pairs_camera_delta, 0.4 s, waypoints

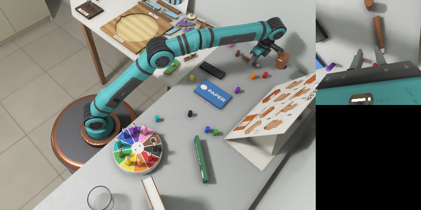R 523 -244 1304, -11 51 85, 75 -52 41, 34. Base. Camera 1027, -1 -54 -84

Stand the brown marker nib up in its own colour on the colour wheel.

position x=+32 y=-20 z=+19 rotation rx=+5.8 ry=-2.5 rz=-1.7 | base forward=+0 left=+0 turn_left=+0.0
